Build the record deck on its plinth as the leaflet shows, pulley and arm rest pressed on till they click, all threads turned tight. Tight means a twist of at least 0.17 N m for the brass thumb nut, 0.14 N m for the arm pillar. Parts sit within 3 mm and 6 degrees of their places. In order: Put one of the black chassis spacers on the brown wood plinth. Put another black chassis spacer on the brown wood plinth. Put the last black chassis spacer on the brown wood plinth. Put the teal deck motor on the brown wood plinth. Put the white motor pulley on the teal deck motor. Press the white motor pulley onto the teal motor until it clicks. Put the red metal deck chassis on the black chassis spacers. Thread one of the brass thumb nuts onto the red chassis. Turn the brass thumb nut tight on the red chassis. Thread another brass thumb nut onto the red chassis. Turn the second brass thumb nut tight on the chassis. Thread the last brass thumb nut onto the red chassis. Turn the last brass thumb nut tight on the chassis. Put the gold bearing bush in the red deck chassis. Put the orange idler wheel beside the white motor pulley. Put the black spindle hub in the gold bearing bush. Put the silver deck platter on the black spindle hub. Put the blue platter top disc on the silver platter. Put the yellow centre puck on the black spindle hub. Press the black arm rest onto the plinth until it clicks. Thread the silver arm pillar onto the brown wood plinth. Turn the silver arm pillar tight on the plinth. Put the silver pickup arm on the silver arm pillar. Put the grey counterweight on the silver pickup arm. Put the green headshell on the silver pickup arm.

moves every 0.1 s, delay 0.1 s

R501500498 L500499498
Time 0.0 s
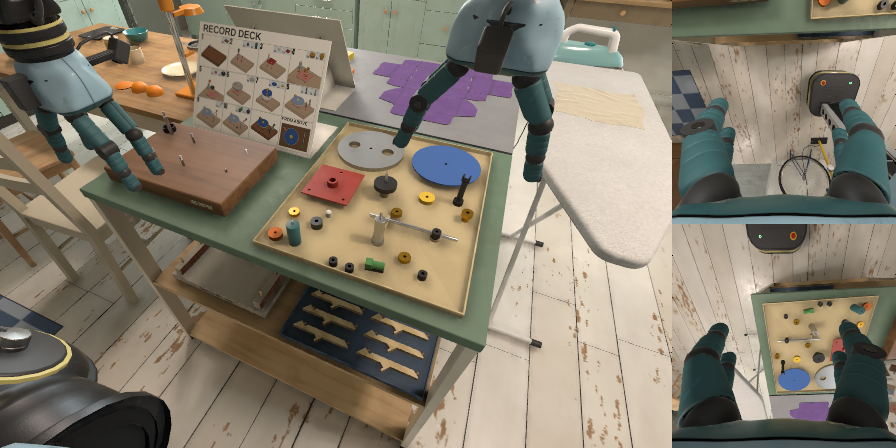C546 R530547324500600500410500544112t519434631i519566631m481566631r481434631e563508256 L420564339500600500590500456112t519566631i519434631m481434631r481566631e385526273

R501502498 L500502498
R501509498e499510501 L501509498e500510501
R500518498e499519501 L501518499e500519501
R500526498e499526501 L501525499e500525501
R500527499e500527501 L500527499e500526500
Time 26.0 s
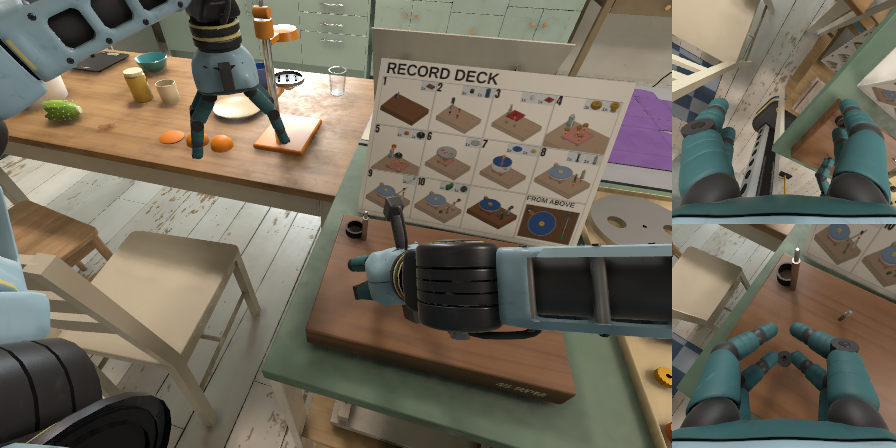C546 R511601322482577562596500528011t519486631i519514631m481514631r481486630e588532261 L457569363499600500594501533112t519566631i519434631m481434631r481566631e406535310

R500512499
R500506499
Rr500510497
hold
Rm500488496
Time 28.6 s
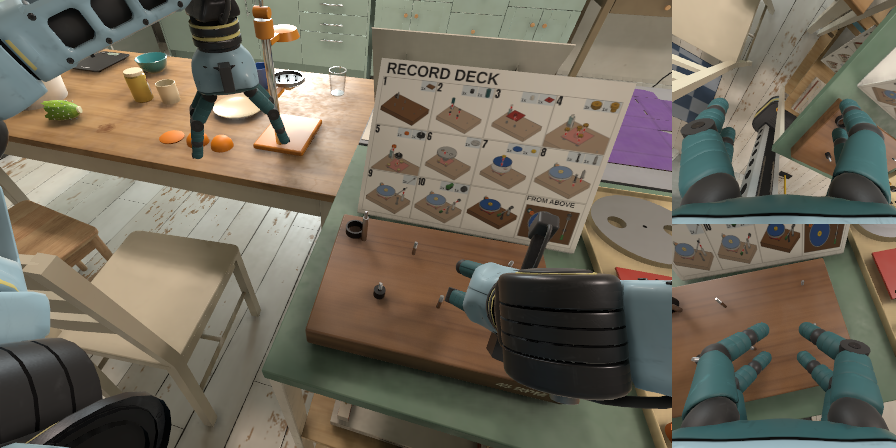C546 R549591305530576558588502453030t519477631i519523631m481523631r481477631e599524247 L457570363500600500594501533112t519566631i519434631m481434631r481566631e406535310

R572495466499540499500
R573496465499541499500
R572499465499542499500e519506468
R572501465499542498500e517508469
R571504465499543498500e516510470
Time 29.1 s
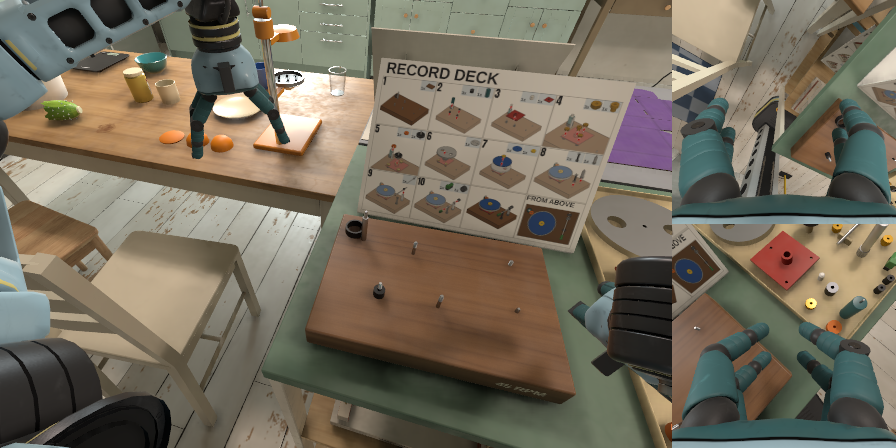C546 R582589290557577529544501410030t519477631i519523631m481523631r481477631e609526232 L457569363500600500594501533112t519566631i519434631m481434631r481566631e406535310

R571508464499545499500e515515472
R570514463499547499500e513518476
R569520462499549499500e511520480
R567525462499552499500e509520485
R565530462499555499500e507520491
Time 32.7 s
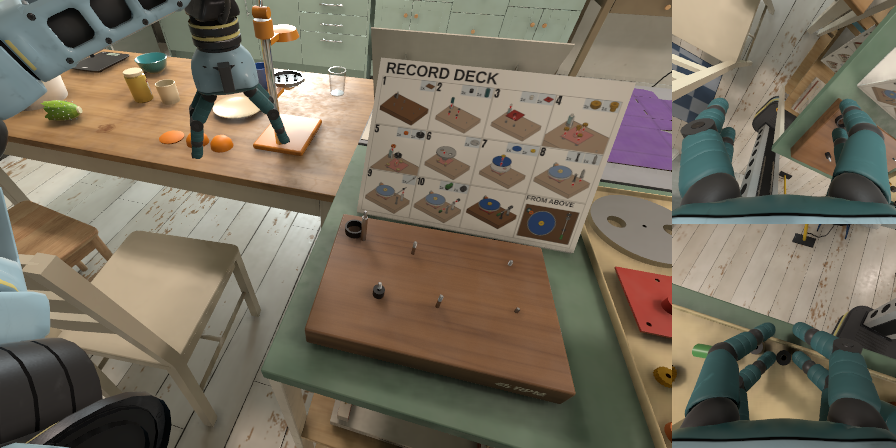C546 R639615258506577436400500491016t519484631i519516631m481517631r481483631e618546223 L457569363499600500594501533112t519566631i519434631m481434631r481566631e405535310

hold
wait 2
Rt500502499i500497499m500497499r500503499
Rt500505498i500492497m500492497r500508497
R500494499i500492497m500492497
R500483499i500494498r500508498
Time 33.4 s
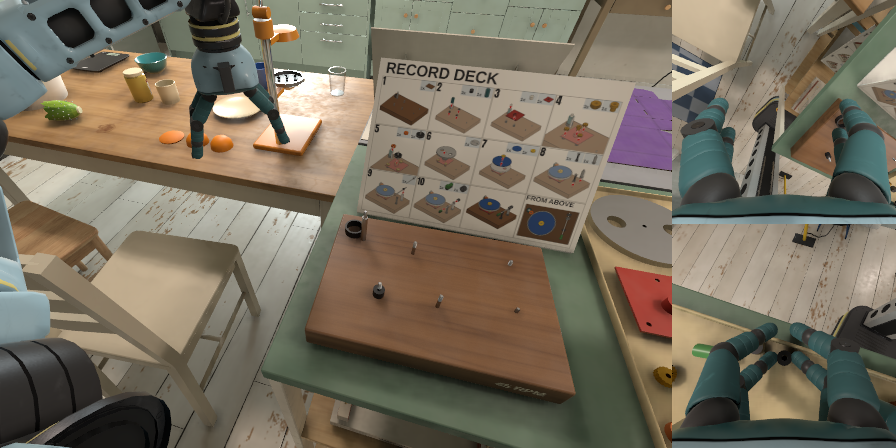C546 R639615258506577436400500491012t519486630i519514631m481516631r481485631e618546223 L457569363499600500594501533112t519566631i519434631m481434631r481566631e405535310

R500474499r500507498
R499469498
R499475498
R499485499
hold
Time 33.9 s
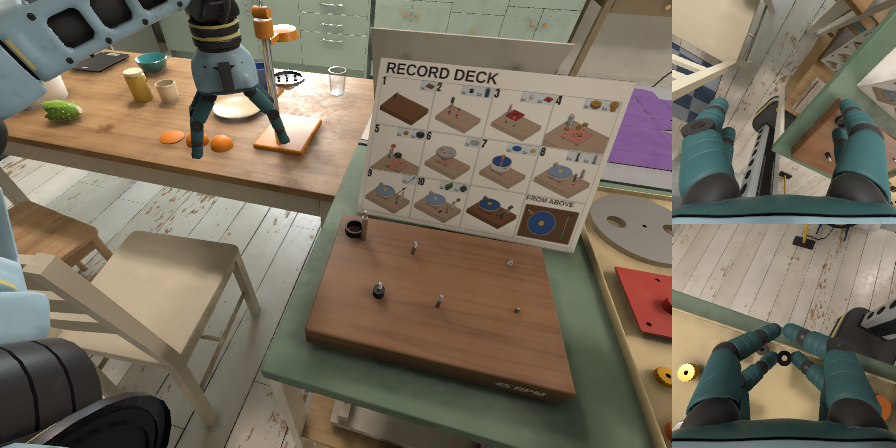C546 R639605258506577437400500491001t519490629i519507628m481515630r481486631e618543220 L457569363499600500594501533112t519566631i519434631m481434631r481566631e405535310

hold
hold
hold
R499497501500493500500
R497494504500484500500
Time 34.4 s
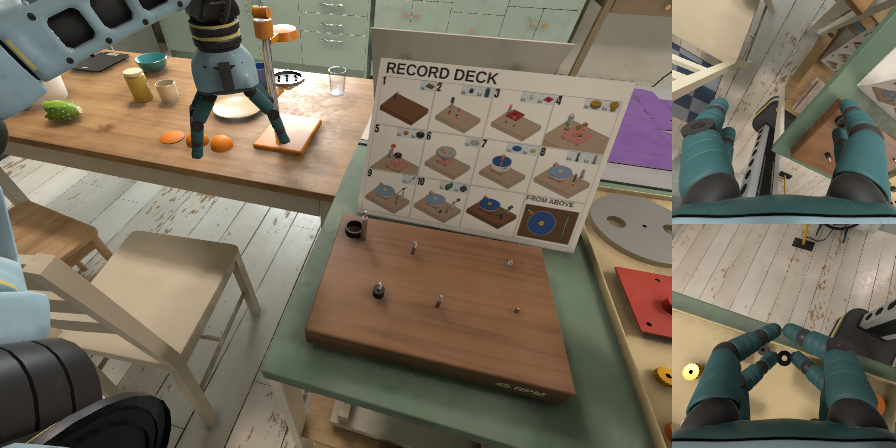C546 R639604258506577436400500491001t519490629i519507628m481515630r481486631e618543220 L457569363499600500594501533112t519566631i519434631m481434631r481566631e405535310

R492491509500468500500
R486489513500455500500t500496502i500507503m500499501r500500501e499487492
R479488519500445500500
R472486525500441500500m500498501
R465485531500440500500r500502500
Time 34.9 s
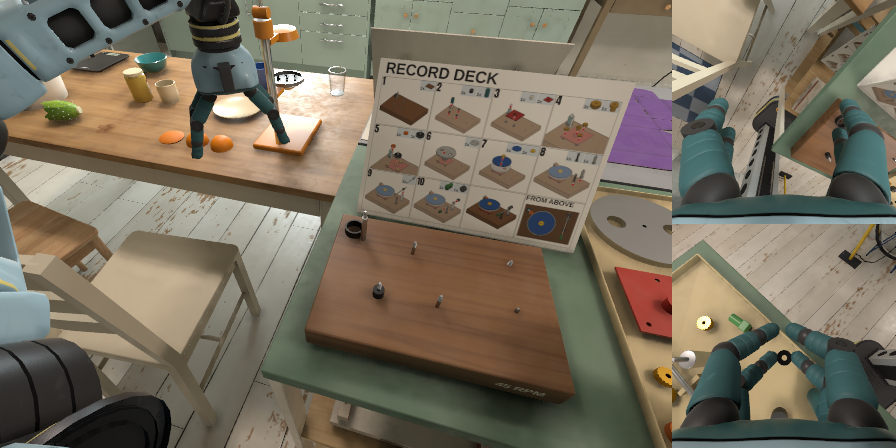C546 R636600263537577448419500442008t519487630i519511630m481516631r481485632e618539217 L457569363499600500594501533112t519566631i519434631m481434631r481566631e405535310

R459485534500440500500r500502499
R454487537500440500500m500497499r500503499e498490495
R451488538500440501500e498491495
R448490539500440501500r500503499e498493495
R446493539500440501500m500497499e500496493
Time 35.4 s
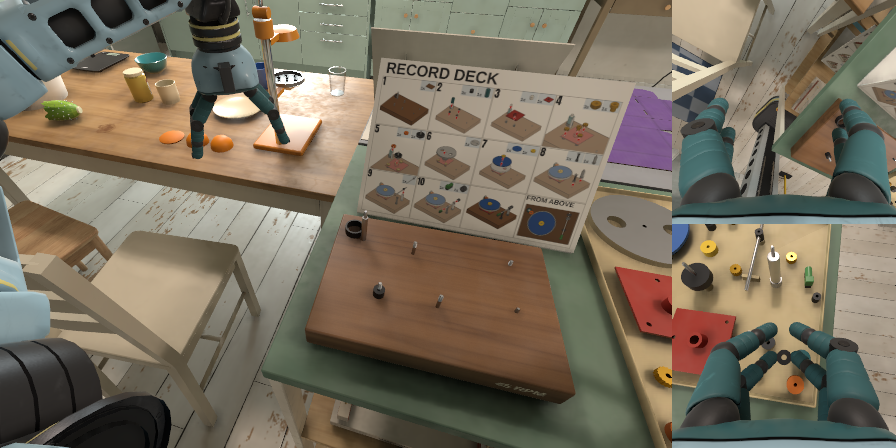C546 R620595278565576495492500400011t519486631i519513631m481515632r481485632e617534214 L457569363499600500594501533112t519566631i519434631m481434631r481566631e405535310

R444497539500439501500r500504498e500500494
R442500539500439501500m500496498e501502495
R440503540501439501500e501504498
R439505540501440502500e501504504
R438505540501442502500r500504499e498501514
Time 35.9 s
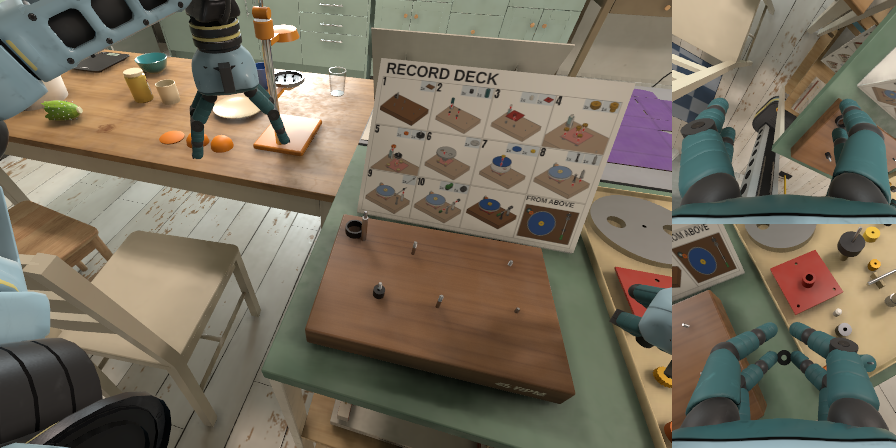C546 R591593299538577552582498443012t519486631i519513631m481515631r481485631e617533213 L457569363499600500594501533112t519566631i519434631m481434631r481566631e406535310

R437504540501445502500e496498524
R437502541501449502500m500495499r500505499e491495536
R437500543501453502500e486494545 L500499499
R437497544501457502500m500495498
R438495544501462502500m500495498r500505498
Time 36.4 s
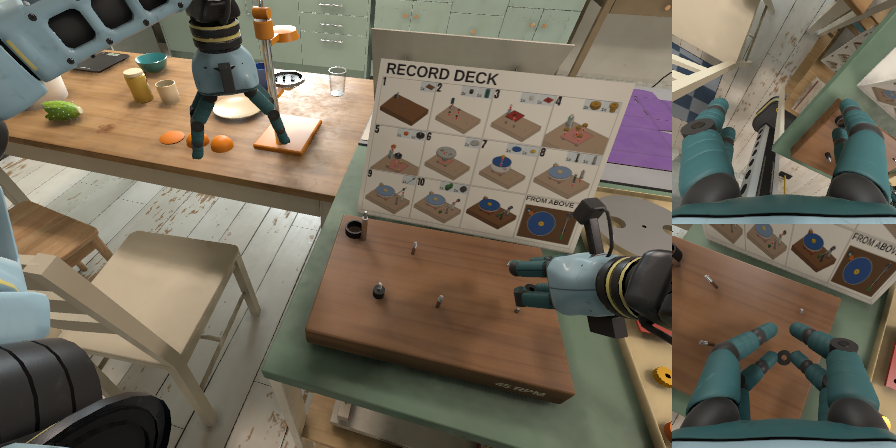C546 R560595318486578561597498524012t519486631i519513631m481515631r481485631e614531226 L457570363499600500594501533112t519566631i519434631m481434631r481566631e405535310

R440494543501470503500
R445495539501479503500m500495498
R456499531501489502500r500506498
R468502522m500494498e477505529
R482503511e486501516
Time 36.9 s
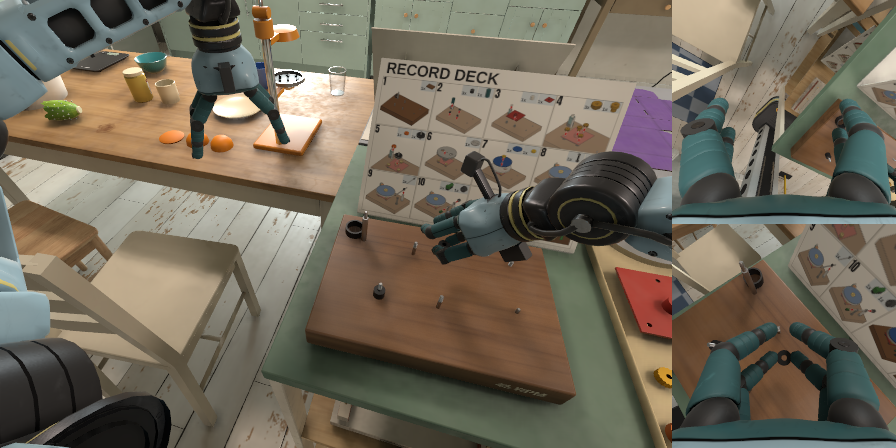C546 R535594334461578550578500562012t519486631i519513631m481515631r481485631e602534249 L457570363499600500594501533112t519566631i519434631m481434631r481566631e406535310

Re494501507
R500500501
hold
R501499500500500501500
hold
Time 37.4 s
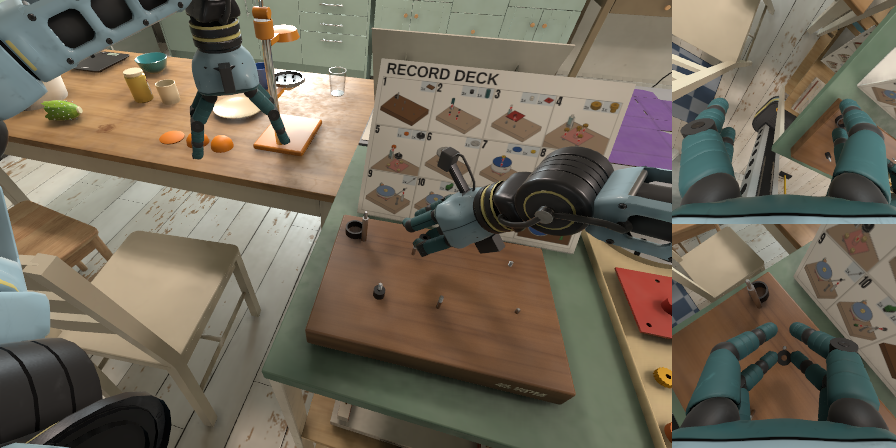C546 R529595339460577550578500563012t519486631i519513631m481515631r481485631e598534253 L457570363499600500594501533112t519566631i519434631m481434631r481566631e406535310

Rm500493498r500507498
hold
hold
hold
R501500498
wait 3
R497502504501500500500m500492497
R493506508502500500500r500508497
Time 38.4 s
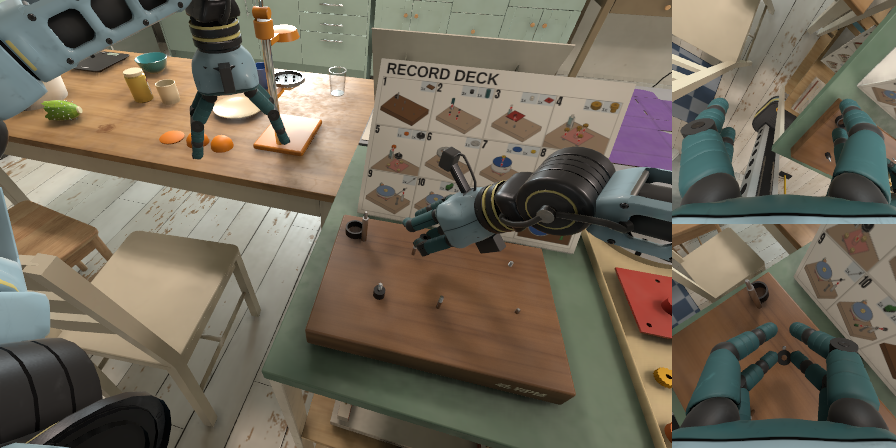C546 R529595339459577549577500563012t519486631i519513631m481514631r481486631e598535253 L457570363499600500594501533112t519566631i519434631m481434631r481566631e406535310

R493509507
R497510503
hold
R501503498
hold
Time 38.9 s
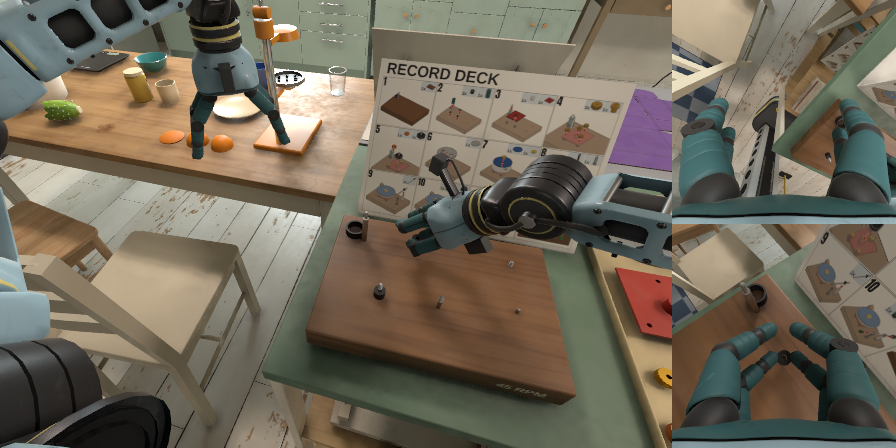C546 R527598341459576550577499563012t519486631i519513631m481514631r481486631e596537255 L457570363499600500594501533112t519566631i519434631m481434631r481566631e406535310

Rm500492497
R500499499
hold
Rm500491497
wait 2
R500499499
Rr500509497
hold
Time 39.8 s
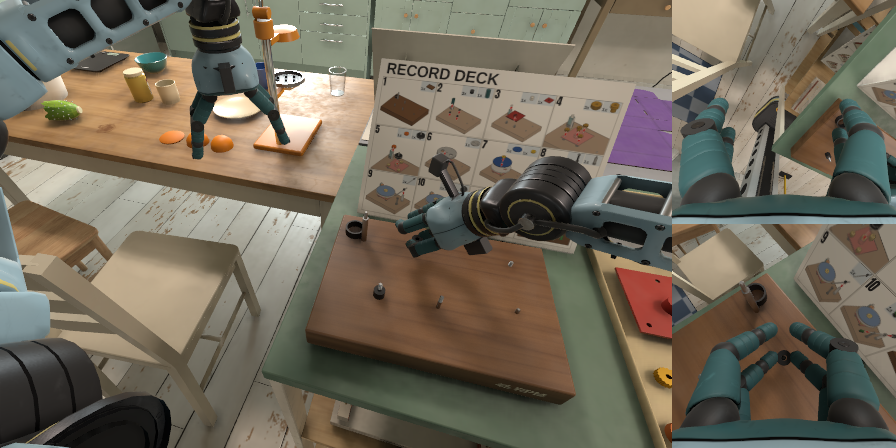C546 R527599341459576551577499563012t519486631i519513631m481514631r481486631e596537256 L457570363499600500594501533112t519566631i519434631m481434631r481566631e406535310

hold
hold
R501507498
R501514498
R500517498
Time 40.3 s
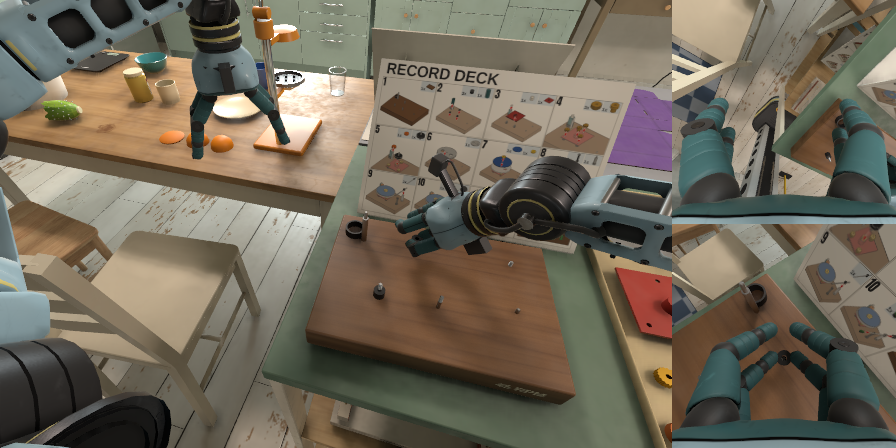C546 R527599341459576551577499563012t519486631i519513631m481514631r481486631e596537256 L457570363499600500594501533112t519566631i519434631m481434631r481566631e406535310

R500515499
R500509499
hold
Rm500491497
hold
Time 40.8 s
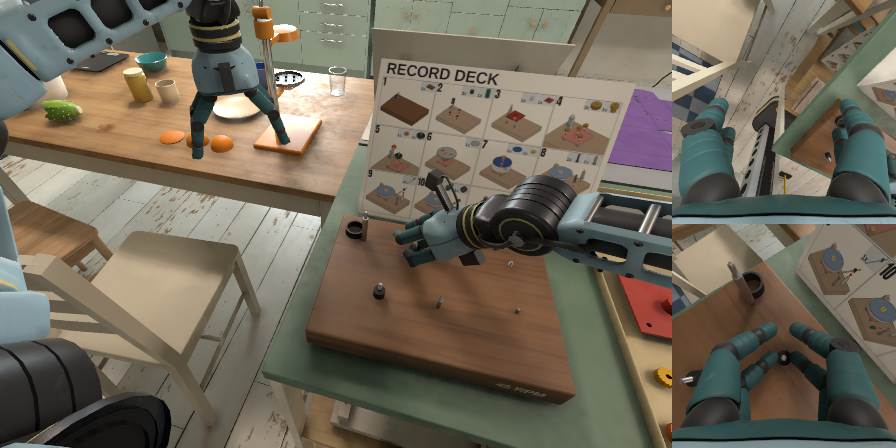C546 R527605341459576551577499563012t519486631i519513631m481514631r481486631e596539257 L457570363499600500594501533112t519566631i519434631m481434631r481566631e406535310

hold
Rt500491500i500510500m500501498r500499498
Rm500503498r500498498
Ri500508500m500504498r500497498
Rm500504499r500496499
Rm500506501r500494501
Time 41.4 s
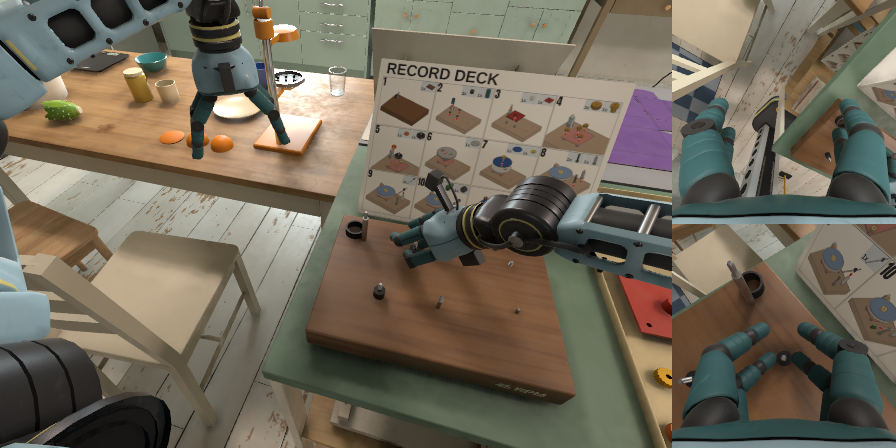C546 R527605341459576551577499563029t519477631i519522631m481517629r481483629e596539257 L457570363499600500594501533112t519566631i519434631m481434631r481566631e406535310

hold
hold
Rm500502501r500498501
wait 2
R500494498
R500484498e500494498
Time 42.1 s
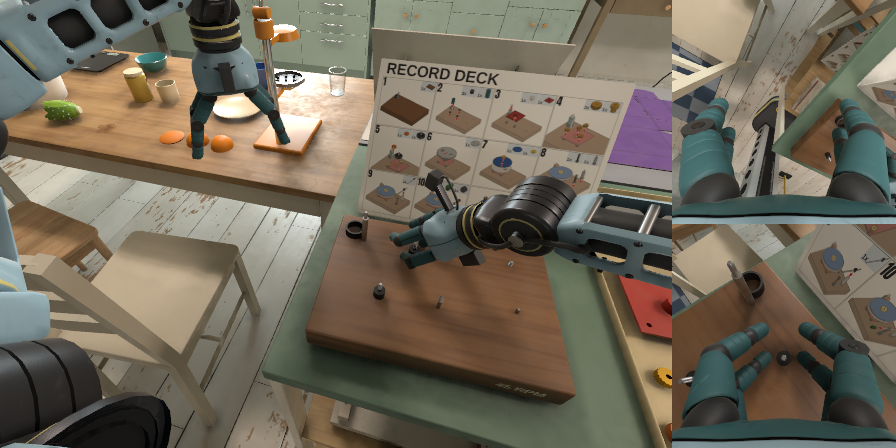C546 R527605341459576551577499563030t519477631i519523631m481523631r481477631e596539257 L457570363499600500594501533112t519566631i519434631m481434631r481566631e406535310

R504479496e503490494
R509482491e507490490
R520489482500508500500e512484482
R532495471499521500500
R543498461498532500500
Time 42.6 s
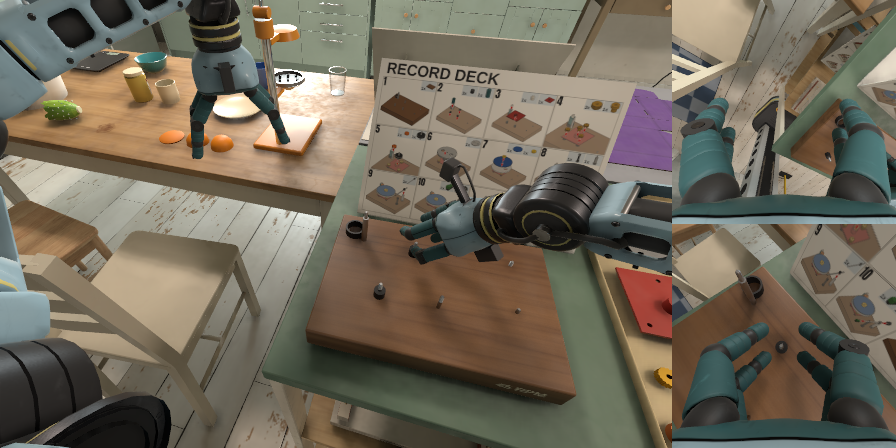C546 R532598337462576553581499559030t519477631i519523631m481523631r481477631e598534253 L457570363499600500594501533112t519566631i519434631m481434631r481566631e406535310

R551498453498539500500
R556498450498542500500
R559497450498544499500
R559496451498545499500e517497464
R560495452498546499500e513497467
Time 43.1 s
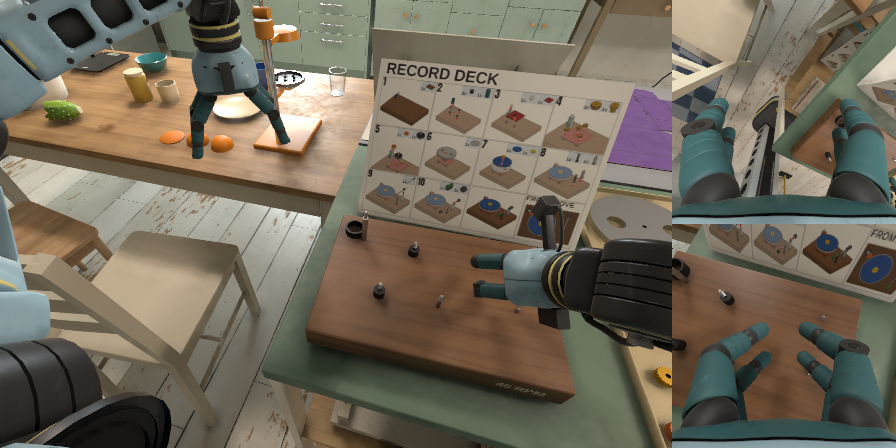C546 R557597318499577563600501501030t519477631i519523631m481523631r481477631e608526235 L457569363499600500594501533112t519566631i519434631m481434631r481566631e406535310

R560494452497548500500e509497471
R561493453497550500500e507498475
R562493454497552500500e505500480
R563493454497554500500e508509482
R563494455497557501500
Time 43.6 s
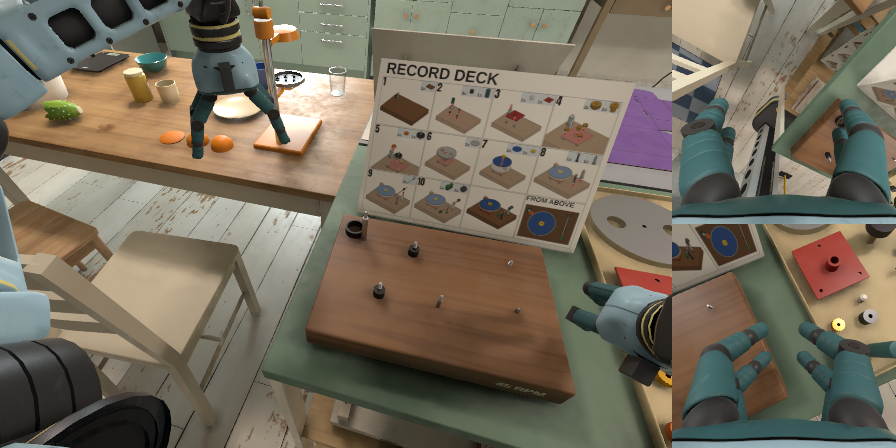C546 R582595299537579549579502438030t519477631i519523631m481523631r481477631e614526221 L457569363499600500594501533112t519566631i519434631m481434631r481566631e406535310

R562496455497560501500
R560499457498562501500
R558503459498562501500
R555509462499562502500e503509498
R551513464500562502500e503509499
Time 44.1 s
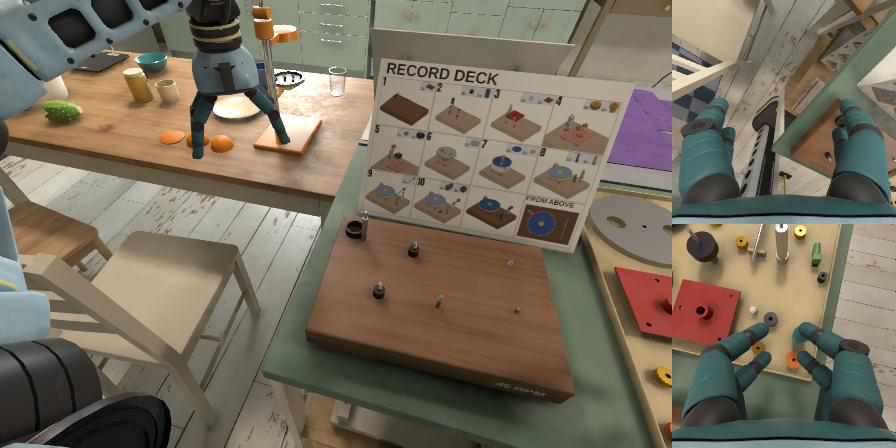C546 R614594277556583495489501401030t519477631i519523631m481523631r481477631e617532214 L457570363499600500594501533112t519566631i519434631m481434631r481566631e406535310

R547517466500562501500e503511502
R544520468500562501500e503513504
R541522471501562501500e503514505
R538522473501561500500e503515506
R533519476502561500500e503515506
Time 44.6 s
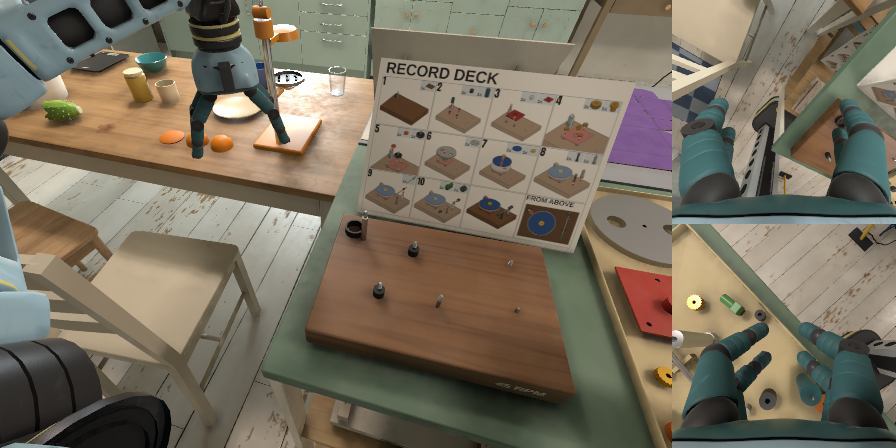C546 R634603262524585453412499453030t519477631i519523631m481523631r481477631e618537213 L457569363499600500594501533112t519566631i519434631m481434631r481566631e405535310

R529515480502561499500e502514506
R524508485502557499500e501511506
R518502489502551499500e501509504
R513499494502539499500e500506502
R508500497501524499500
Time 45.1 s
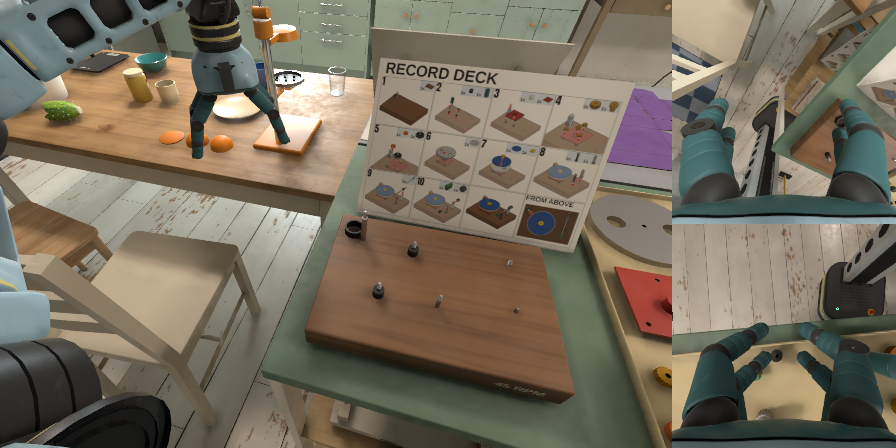C546 R644608255479586454408499540030t519477631i519523631m481523631r481477631e619543215 L457569363499600500594501533112t519566631i519434631m481434631r481566631e405535310

R505501499501511499500
R502501500
R500500500500500499500
hold
hold
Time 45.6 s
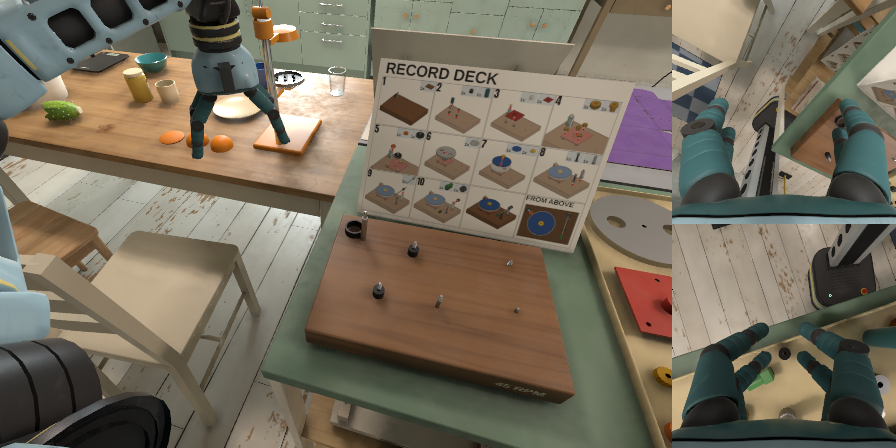C546 R646608255473587458416500554030t519477631i519523631m481523631r481477631e619544216 L457569363499600500594501533112t519566631i519434631m481434631r481566631e405535310

hold
R499500499
R498500499
hold
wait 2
R499508499i500498500m500499500r500501500
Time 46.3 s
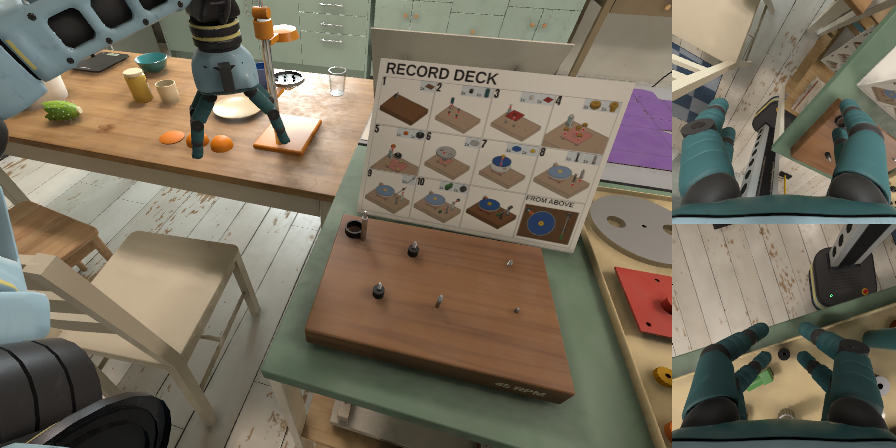C546 R646608255473587458415500553030t519477631i519523631m481523631r481477631e619544216 L457569363499600500594501533112t519566631i519434631m481434631r481566631e405535310

R499516499t500504499i500493498m500494498r500507498
R499520499t500501500i500499500m500499500r500501500
R499517499t500505499i500493498m500493498r500507498
R499511499t500500501i500502501m500501501r500498501
hold
